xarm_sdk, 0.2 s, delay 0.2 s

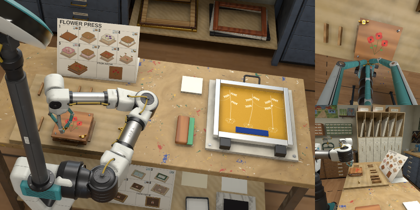R 403 62 112, -1 0 -100, -31 -95 0, 9, tips 0 -8 199, 11 6 199, -10 7 199. Base. Camera -651 -411 1695, 62 3 -78, 12 -99 6
arm.set_servo_cartesian([402.8, 62.4, 112.4, 179.9, 0.3, -18.3])
arm.set_gripper_position(43)
arm.move_thumb(0.0, -8.0, 198.9)
arm.move_index(10.6, 6.1, 199.2)
arm.move_middle(-10.0, 7.1, 199.3)
base.move(0.0, 0.0, 0.0)

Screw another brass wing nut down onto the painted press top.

arm.set_servo_cartesian([397.0, 101.6, 112.2, 180.2, -0.1, 6.7])
arm.set_gripper_position(0)
arm.move_thumb(0.0, -2.8, 197.8)
arm.move_index(1.6, 3.1, 196.2)
arm.move_middle(-0.4, 2.3, 195.5)
base.move(0.1, 0.0, 0.0)
